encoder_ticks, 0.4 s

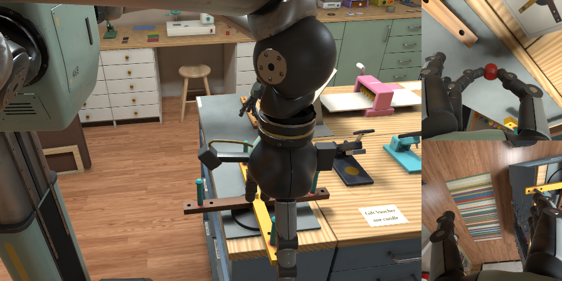R joints 146 53 -143 109 -76 26 44, 484 -380 1204, 0 -1 -100, 0 100 -1, 126, tips 0 -75 145, 23 74 147, 0 74 147, -23 74 147. L joints 92 44 -119 72 -64 9 -102, 596 385 948, 0 1 -100, 73 -68 0, 18, tips 0 17 144, 23 -80 144, 0 -19 146, -23 -81 144. Torso joints 869. Base. Camera 401 -687 1544, 0 84 -54, 100 -1 -2
3706,2649,417,3289,1183,2346,2553,126,0,-75,145,23,74,147,0,74,147,-23,74,147,3092,2543,694,2869,1324,2146,882,18,0,17,144,23,-80,144,0,-19,146,-23,-81,144,869,0,0,2048

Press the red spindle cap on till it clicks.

3703,2649,417,3287,1185,2345,2552,126,0,-75,145,23,74,147,0,74,147,-23,74,147,3161,2531,742,2997,1235,2135,1008,4,0,-13,127,23,-78,145,0,26,116,-23,-79,145,870,0,0,2048
